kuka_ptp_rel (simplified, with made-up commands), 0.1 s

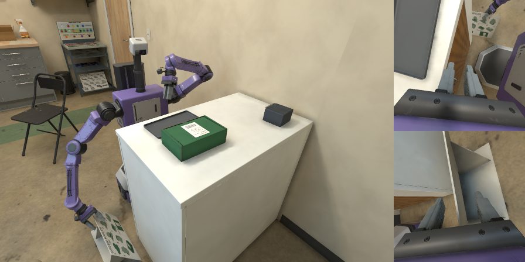R joints 169 130 -29 48 -16 -49 112, 326 -492 240, 55 42 -72, 1 -87 -50, 63. L joints 141 46 97 118 99 102 -35, 315 51 974, 27 -35 -90, -96 -12 -24, 24. Torso joints 446. Base. Camera 1309 -523 1442, -66 54 -52, 61 79 4

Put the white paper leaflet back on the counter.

R: PTP_REL {A1 -0.04, A2 -0.03, A3 0.01, A4 0.05, A5 0.02, A6 0.04, A7 -0.01}
R: GRIP(23.3)
